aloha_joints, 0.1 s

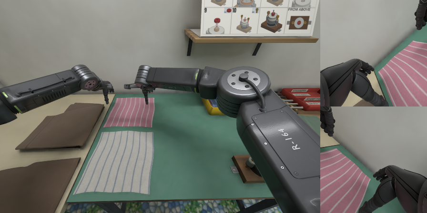R joints 104 0 -109 65 -112 62 -105, 655 67 107, 11 0 -99, 99 1 11, 78, tips 13 -6 105, 18 85 105, 3 85 105, -10 85 102, -23 83 88. L joints 98 50 -99 87 65 -55 48, 657 266 107, 11 0 -99, -99 -1 -11, 78, tips 13 6 104, 18 -84 106, 3 -84 105, -11 -85 102, -23 -84 88. Torso joints 593. Base. Head 0 40. Camera 139 2 473, 76 0 -65, 0 -100 0
[1.716, 0.874, -1.720, 1.526, 1.130, -0.967, 0.831, 0.96, 0.013, 0.006, 0.104, 0.018, -0.084, 0.106, 0.003, -0.084, 0.105, -0.011, -0.085, 0.102, -0.023, -0.084, 0.088, 1.810, 0.008, -1.898, 1.136, -1.949, 1.080, -1.840, 0.97, 0.013, -0.006, 0.105, 0.018, 0.085, 0.105, 0.003, 0.085, 0.105, -0.010, 0.085, 0.102, -0.023, 0.083, 0.088, 0.593, 0.000, 0.000, 0.000, 0.000, 0.699]

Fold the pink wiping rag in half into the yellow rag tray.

[1.698, 0.859, -1.723, 1.501, 1.139, -0.959, 0.823, 0.96, 0.013, 0.006, 0.105, 0.018, -0.085, 0.106, 0.003, -0.084, 0.105, -0.011, -0.085, 0.102, -0.023, -0.084, 0.088, 1.788, 0.000, -1.901, 1.107, -1.940, 1.070, -1.860, 0.97, 0.013, -0.006, 0.105, 0.018, 0.085, 0.105, 0.004, 0.085, 0.105, -0.010, 0.085, 0.102, -0.023, 0.085, 0.088, 0.593, 0.000, 0.000, 0.000, -0.002, 0.699]
